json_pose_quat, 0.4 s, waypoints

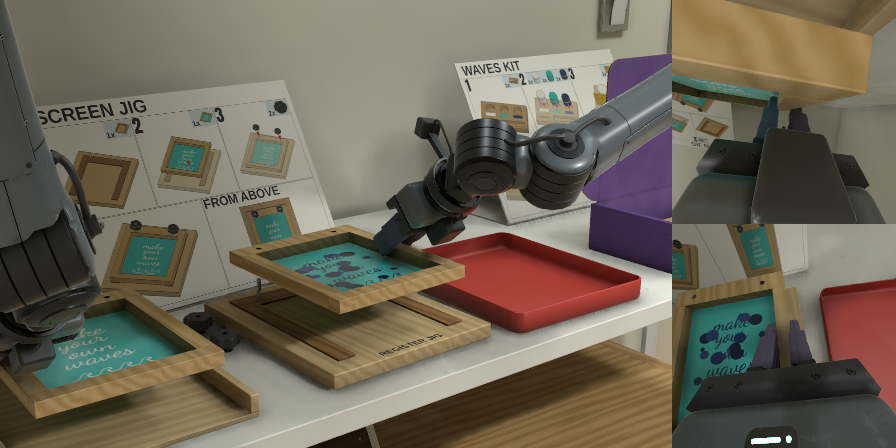R 450 24 97, 75 13 -65, 17 -98 1, 19. L 364 520 79, 79 10 -60, -13 99 0, 19. Base. Camera -548 622 450, 85 -44 -27, -46 -89 -1
{"right": {"position": [0.450, 0.024, 0.097], "rotation": [0.033, -0.904, -0.081, -0.419], "gripper": 0.019}, "left": {"position": [0.364, 0.520, 0.079], "rotation": [0.445, -0.060, 0.893, 0.029], "gripper": 0.019}, "base": [0.000, 0.000, 0.000]}

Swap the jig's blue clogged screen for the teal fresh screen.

{"right": {"position": [0.457, -0.135, 0.086], "rotation": [0.028, -0.904, -0.059, -0.422], "gripper": 0.000}, "left": {"position": [0.366, 0.381, 0.085], "rotation": [0.445, -0.069, 0.892, 0.030], "gripper": 0.000}}
